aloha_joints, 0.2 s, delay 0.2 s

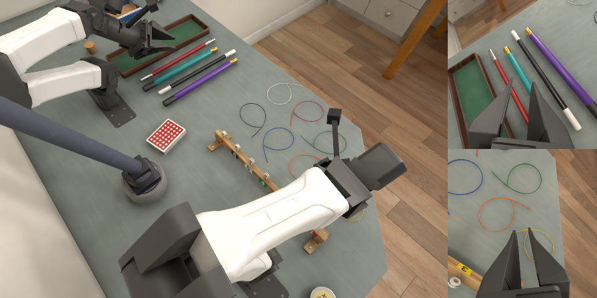R joints -10 -34 144 39 76 118, 327 -270 106, 53 14 -84, 72 -60 35, 18. L joints -24 -60 160 38 59 120, 285 271 114, 73 -23 -65, -57 -73 -38, 28. Camera -31 -334 647, 33 39 -86, 76 -65 0
[-0.426, -1.044, 2.800, 0.667, 1.037, 2.094, 0.37, -0.181, -0.596, 2.522, 0.687, 1.335, 2.064, 0.24]

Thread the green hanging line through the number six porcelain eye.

[-0.372, -1.025, 2.772, 0.697, 1.078, 2.091, 0.37, 0.005, -0.282, 2.277, 0.748, 1.405, 1.975, 0.24]
